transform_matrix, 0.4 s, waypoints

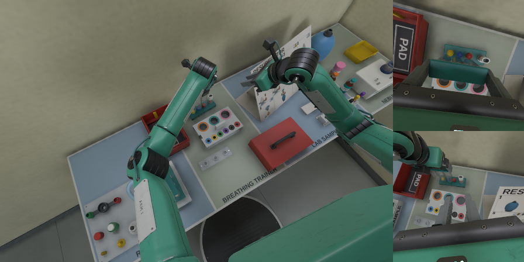R 585 -166 335, 57 30 -76, 46 -89 0, 25. L 704 -13 190, 25 5 -97, 17 -99 -1, 101. Base. Camera 234 160 895, 39 -12 -91, -40 -92 -5
right matrix: 0.675 0.464 0.573 0.585 0.355 -0.886 0.300 -0.166 0.646 0.001 -0.763 0.335; gripper: 0.025
left matrix: 0.953 0.172 0.248 0.704 0.164 -0.985 0.051 -0.013 0.253 -0.008 -0.967 0.190; gripper: 0.101
base: 0.000 0.000 0.000

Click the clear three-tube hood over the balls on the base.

right matrix: 0.675 0.465 0.573 0.585 0.355 -0.885 0.300 -0.166 0.647 0.001 -0.763 0.335
left matrix: 0.953 0.171 0.250 0.705 0.164 -0.985 0.047 -0.021 0.254 -0.004 -0.967 0.174; gripper: 0.096
